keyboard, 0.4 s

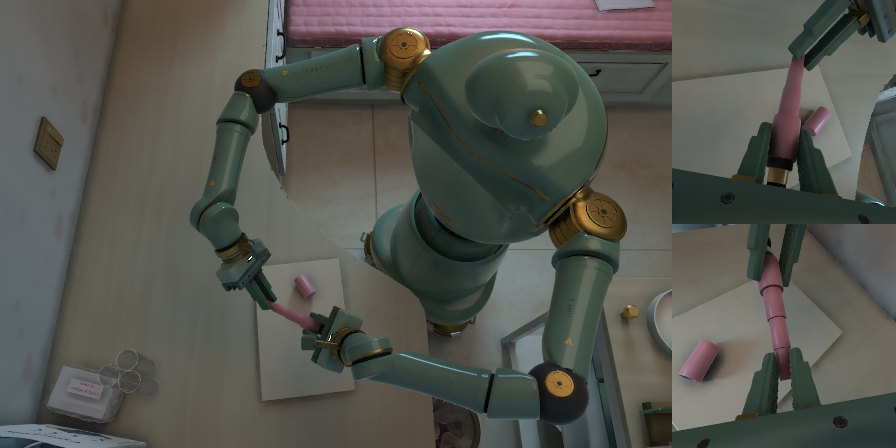R -124 1067 276, 45 66 -60, -43 -43 -79, 13. L -28 1062 224, -51 75 43, 39 -25 89, 26. Base. Camera 1938, 2 92 39, 100 -2 0

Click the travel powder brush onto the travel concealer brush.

R> x13 L> d3 s1 j1 x26
